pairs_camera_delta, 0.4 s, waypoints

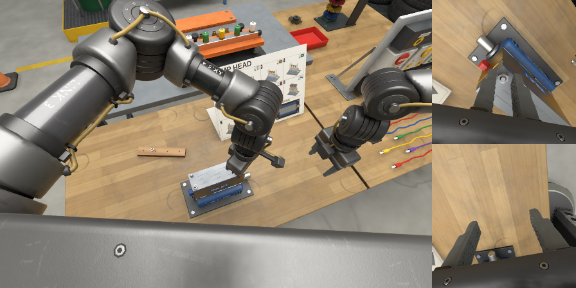R 327 57 633, -1 49 87, 35 82 -46, 68. L 78 79 629, 0 50 87, -62 68 -39, 21. Base. Head 3 60. Camera 763, 0 -50 -87

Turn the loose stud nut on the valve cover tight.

R: position x=+0 y=+0 z=+0 | L: position x=+0 y=+0 z=+0 rotation rx=+0.1 ry=-28.7 rz=-50.1 | base forward=+0 left=+0 turn_left=+0.0
